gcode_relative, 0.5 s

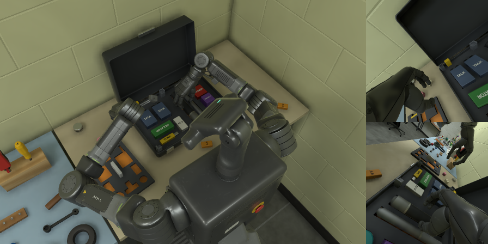R 495 -234 66, 0 0 -100, 0 100 0, 40, tips 15 19 124, 24 74 126, 6 74 125, -10 40 64, -21 39 58. L 503 55 153, 0 0 -100, -100 0 0, 34, tips 15 -22 124, 24 -71 125, 6 -71 125, -10 -40 66, -21 -39 59. Base. Camera -258 328 1268, 46 -33 -82, -59 -81 0

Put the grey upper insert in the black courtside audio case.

T1 G91 G1 X-1.5 Y6.5 Z5.2 A0.0 B0.0 C0.0 S34.3
T1 M100 (thumb) 0.5 4.8 -0.5
T1 M100 (index) 0.0 -2.9 -0.5
T1 M100 (middle) 0.1 -1.7 -0.4
T1 M100 (ring) 0.1 -0.5 1.0
T1 M100 (little) -0.4 0.0 1.6
T2 G91 G1 X-0.1 Y8.4 Z-0.1 A0.0 B0.0 C0.0 S34.5
